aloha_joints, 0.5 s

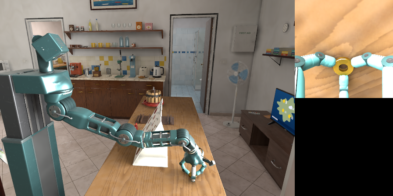R joints 0 64 35 20 -64 149, 727 31 -3, 0 0 -100, -89 -46 0, 34, tips 0 -26 135, 21 12 136, -21 12 136. Torso joints 548. Base. Camera 628 -770 635, -15 95 -28, 99 16 0
[0.003, 1.110, 0.616, 0.341, -1.114, 2.602, 0.23, 0.000, -0.026, 0.135, 0.021, 0.012, 0.136, -0.021, 0.012, 0.136, 0.548, 0.000, 0.000, 0.000]

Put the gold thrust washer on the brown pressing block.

[-0.005, 1.160, 0.715, 0.328, -1.260, 2.652, 0.13, 0.000, -0.021, 0.133, 0.013, 0.008, 0.132, -0.012, 0.008, 0.131, 0.548, 0.000, 0.000, 0.000]
